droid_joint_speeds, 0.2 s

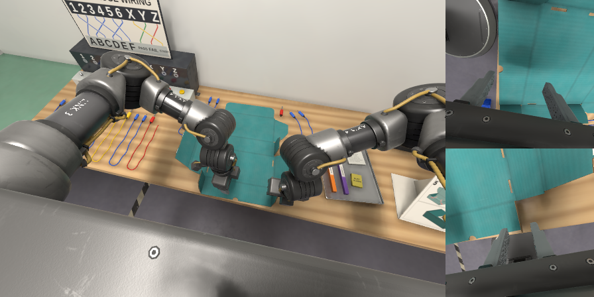R joints 79 13 -118 125 -75 -38 22, 372 -133 104, 22 1 -97, 1 -100 -1, 36. L joints 76 11 -111 113 -64 -30 91, 389 41 99, 12 -17 -98, 99 -10 13, 80. Torso joints 861. Base. Camera 119 11 743, 52 11 -85, 20 -98 0

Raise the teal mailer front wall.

[0.00, 0.02, 0.01, -0.01, 0.02, 0.00, -0.04, 0.67, -0.04, -0.19, 0.05, -0.20, -0.12, 0.13, 0.38, 0.27, 0.000, 0.000, 0.000, 0.00]
